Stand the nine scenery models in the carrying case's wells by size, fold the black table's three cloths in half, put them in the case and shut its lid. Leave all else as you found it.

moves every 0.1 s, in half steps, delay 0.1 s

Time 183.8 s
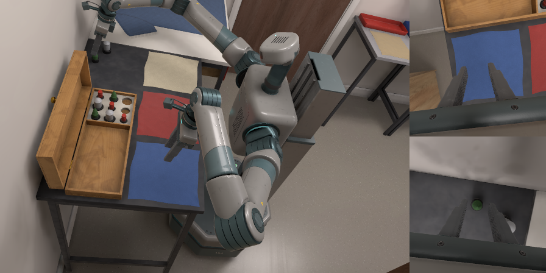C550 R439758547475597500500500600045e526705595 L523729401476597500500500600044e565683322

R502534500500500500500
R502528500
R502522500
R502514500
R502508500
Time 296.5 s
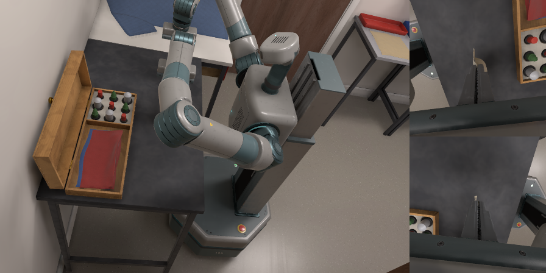C550 R524733521500600500600500500002e556664600 L523734466500600500400500504002e524667381

R500482498 L503480496
hold
hold
hold
hold
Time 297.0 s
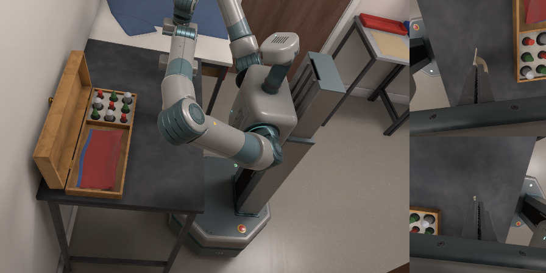C550 R524730521500600500600500500002e557662599 L524730465500600500400500500002e526665381

hold
R500498490 L502498492
R500498482500500502500 L500498482
R498496463 L498498463500500502500
R497496446499500504500 L497498446501500504500
R494496429e470468440 L494498429
R493498417499500504500 L495498417501500504500
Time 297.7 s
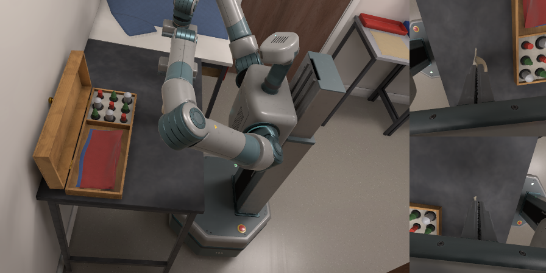C550 R523730517499600500600501500002e555660595 L523730461499600500400499500002e527666376

R492498410499500506500 L492498410499498504500
R493498409 L493498409499498506500e534520417
R493498409499500506500 L493498409e538520418
R493498409499498506500 L493498409499500506500
R493496409 L493498409
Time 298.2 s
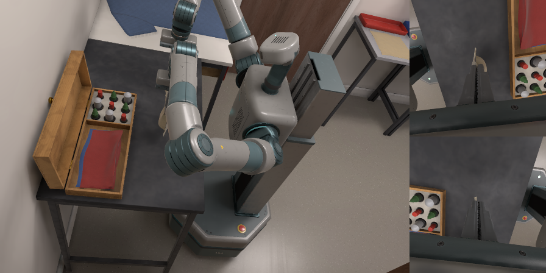C550 R521729498496600500600504499002e547652577 L521729442495600501400495500002e535671356

R493496409499500506500e473474413 L492498410499500506500
R492496410499500506500e478474412 L492498410
R492498410499500506500e480476410 L492498410499500506500
R492498410499500506500 L494498411499500506500
R492498410499500506500 L494498411499500506500
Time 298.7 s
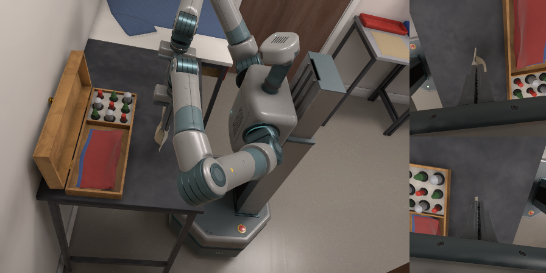C550 R520729481493600500600507500002e543648563 L519729425492600501400492500002e541676343

R492498410499500506500 L492496410
R492498412499500506500 L492496410499500506500e552540437
R493498415499500506500 L493496417e553534444
R494498421499500506500 L494498421499500506500
R494498429 L494498431
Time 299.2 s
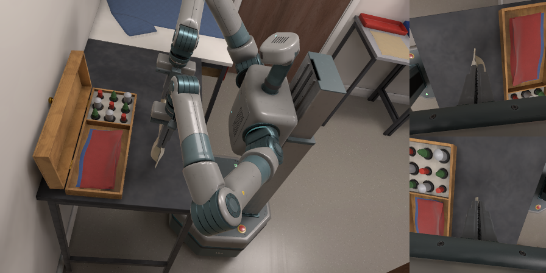C550 R517729462489599500599511500002e539645545 L518729407489599501401489500002e552684330

R495498438499498504500e495498436 L495498438497498504500
R495498446499498504500 L495498446
R496496452 L498496453499498504500
R498496461499500504500 L498496459
R497498467 L499496467
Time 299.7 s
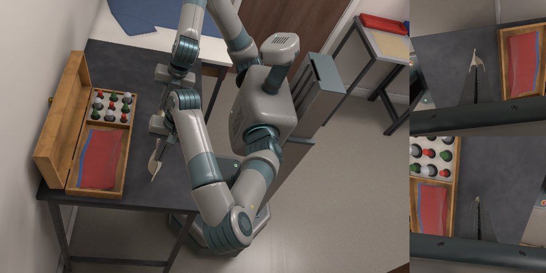C550 R516729448486599500599514501002e539645530 L516729393486599500401486499002e561691321

R499498475 L499498475500500502500
R500498482 L500498482
R500498490 L500498490
hold
hold
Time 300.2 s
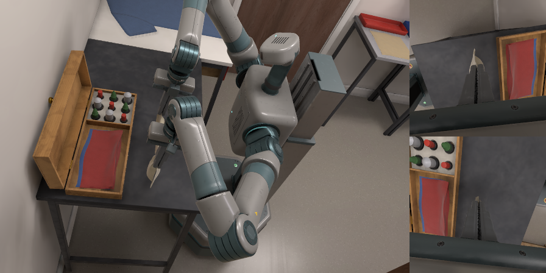C550 R515729444485599500599515500002e539645526 L516729388485599500401485499002e563693319

hold
hold
hold
R504498503 L501496504
R503498505 L503496507
hold
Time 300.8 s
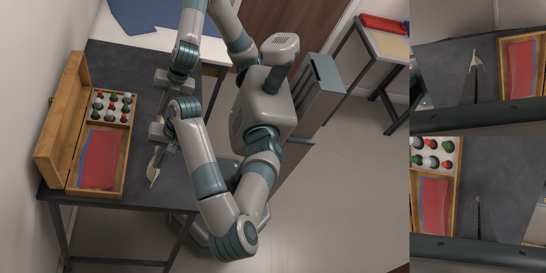C550 R515729444485599500599515500002e539645526 L516729388485599500401485499002e563693319

hold
L502498502
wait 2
R495498503500500502500 L496496501500500502500
R487496503499500504500 L485496501499500504500
R469494504500500508500 L469492502500500508500
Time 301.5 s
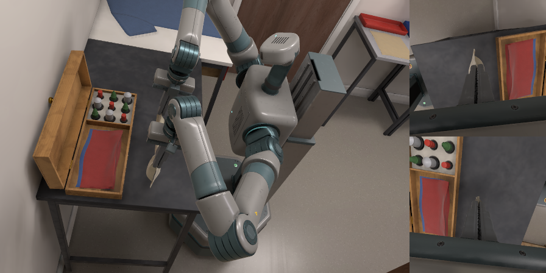C550 R515728444485599500599515500002e538645527 L515729388485599500401485499002e563692319

R453490502500500510500 L453490502500502510500
R440490502499500512500 L440488502499502512500e486494509
R434488502499500514500 L434488501499500514500
R434490502499500514500e498504491 L433488500499500514500
R432492502499500516500 L433490500499500516500
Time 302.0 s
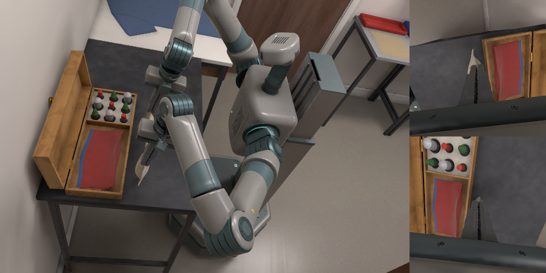C550 R504727444478598500598522500002e537646526 L505727388478598500402478500002e561692321

R434494502501500516500 L434494501499500514500
R432496502501500516500 L432496502499500516500
R432498502501500515500 L432498504501500516500
R432500502499500514500 L432498502501500516500
R432500502499500516500 L432500502501500516500
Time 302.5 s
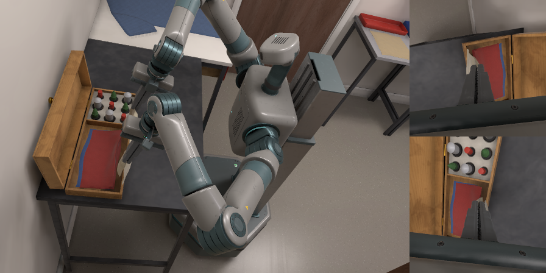C550 R489727444468595500595532500002e536648524 L489727388468595500405468500002e556693323

R432500502499500516500 L432500502499500516500e481502510
R432502502501500516500 L432502502499500514500
R434506502501500515500 L434504502499500514500
R434510501499500514500e485516485 L434510502501500515500
R436514501499500512500e485518485 L436514501501500515500
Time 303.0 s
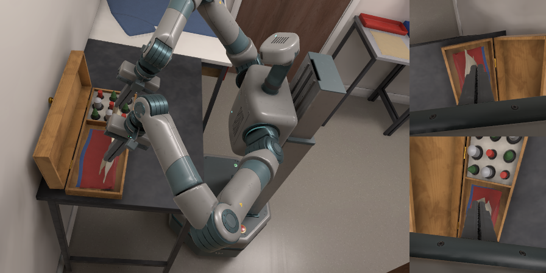C550 R475728444458591500591542500002e533650522 L475728388459591500409459500002e552694325

R438516501499500512500 L438516501499500512500
R442516502499500512500 L442516502499500512500
R446516503500500510500 L446516503500500510500
R453514502500500510500 L453514502500500510500
R458514503500500508500 L457512501500500510500
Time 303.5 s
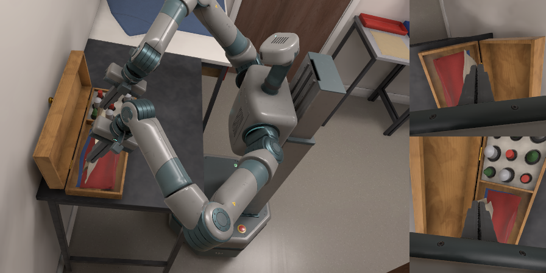C550 R464731444452588500588548500002e531653520 L464731388453588500412453500002e549696327

R463512502500500508500 L463510500
R469508502499500506500 L469508502501500506500
R475506501499500506500 L475506503499500506500
R481506502 L481504502
R487504501499500504500 L487504503499500504500
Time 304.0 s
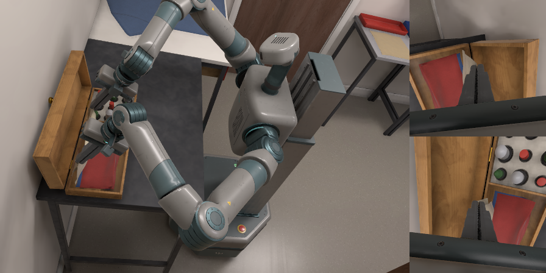C550 R457734444449586500586551500002e528656519 L457734388449586500414449500002e546698328

hold
R498498502
L500498502
hold
L502496502
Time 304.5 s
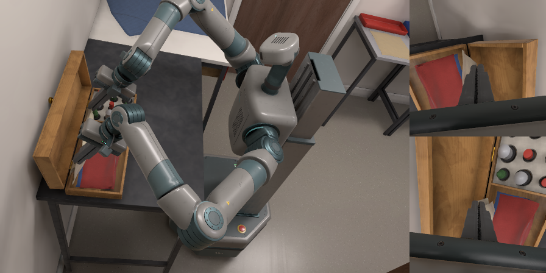C550 R455734444448585500585552500002e528657519 L455734388448585500415448500002e546699328

hold
R502498502
hold
hold
hold
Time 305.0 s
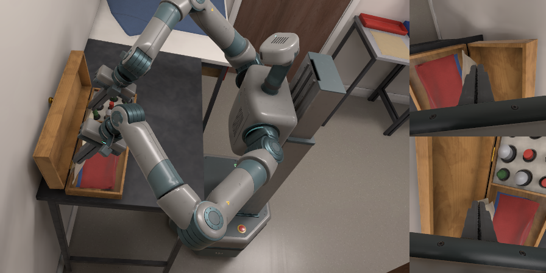C550 R455734444448585500585552500002e528657519 L455734388448585500415448500002e546699328

hold
R503500507 L505498505e500496502
R505502513 L506502509e500496502
R508508520 L511510515
R512512523 L515516515502500502500
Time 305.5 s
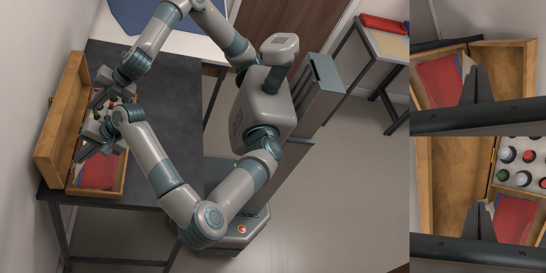C550 R455735445447585500585553500002e528657520 L456735389448585500415448500002e546698328

R516520520500500502500 L518522512
R520524512502500502500 L521526506501500504500
R521526506501500504500 L524526503501500504500
R524526503501500504500e506494491 L524526501499500506500
R526526503501500506500 L526524501
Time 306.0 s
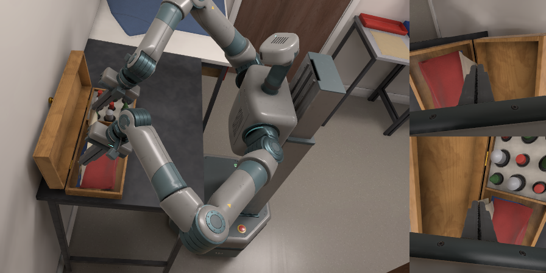C550 R458739447446584500584554500002e528656522 L459740390446584500416446500002e547700326

R526526503 L526524503499500506500
R528526504499500506500 L526524501
R526526503 L526524501501500504500
R528526502499500504500 L526524501501500504500
R528524502501500504500 L528524502501500504500
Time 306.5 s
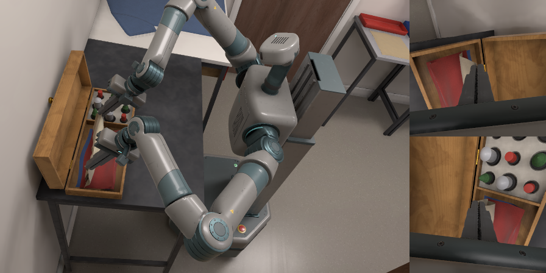C550 R463745448443582500582557500002e530654520 L464745391443582500418443500002e551704323

R528524502501500504500 L528524502499500504500
R528526502501500504500 L528522502499500504500
R528526502499500504500 L526522501499500504500
R528526504499500504500 L526524501499500504500
R528524504499500504500 L526524501
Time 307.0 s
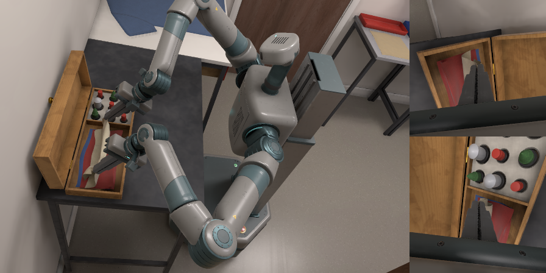C550 R468750447441580500580559500002e531653518 L469750391440580500420440500002e554707320

R528524504 L528524502
R530524502 L528524502
R530524502e502500480 L529524500
R530524502 L530524502
R530524502 L528524502
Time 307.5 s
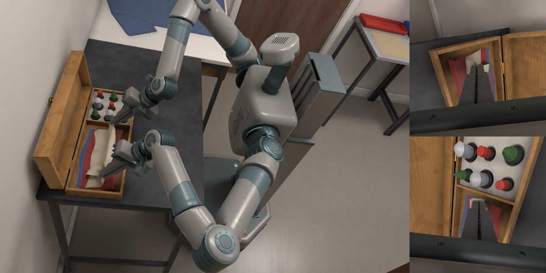C550 R474756448439580500580561500002e532653516 L474756391440580500420440500002e557710318

R526522501 L526522501
R524520503 L522518501
R520516502 L520514502
R516512503 L516510501
hold
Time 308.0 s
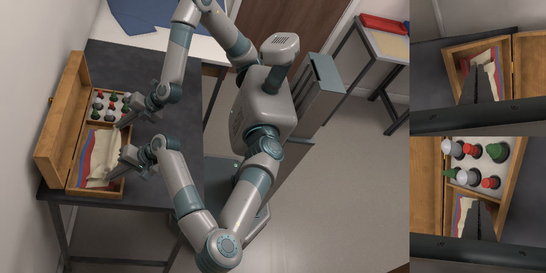C550 R479760448440580500580560500002e532653513 L479760391440580500420440500002e559712316

L506502501
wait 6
L500498500
hold
hold
L502498500
hold
hold
R500494502 L498492502e500492500
R494488501 L494486501
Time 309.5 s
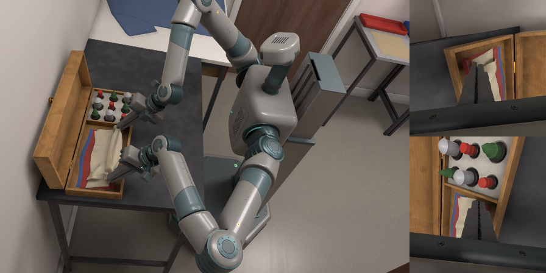C550 R479761448440580500580560500002e532653513 L479761390440580500420440500002e560713316

R487478501 L487476501500500502500
R481470502 L481468502
R477464501 L477462501
R475462501 L475460501
R475462501 L477462501
